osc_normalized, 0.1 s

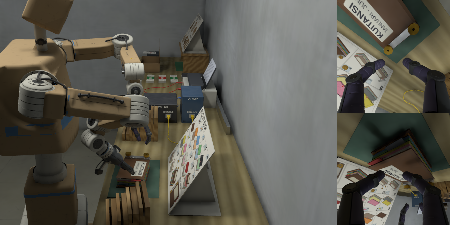R 301 -24 82, 54 35 -77, -55 83 0, 33, tips 0 -25 146, 0 24 147. L 380 120 138, 14 0 -99, -54 84 -7, 33, tips 0 25 146, 0 -24 146. Base. Camera 192 -1340 859, 19 91 -37, 98 -19 2

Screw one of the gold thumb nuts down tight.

[0.000, 0.000, 0.000, 0.000, 0.000, 0.000, 0.48, 0.000, 0.000, 0.000, 0.000, 0.000, 0.000, 0.010, -0.008, -0.012, -0.012, 0.022, 0.113, 0.48, 0.000, 0.000, 0.000, 0.000, 0.000, 0.000, 0.000, 0.000, 0.000]
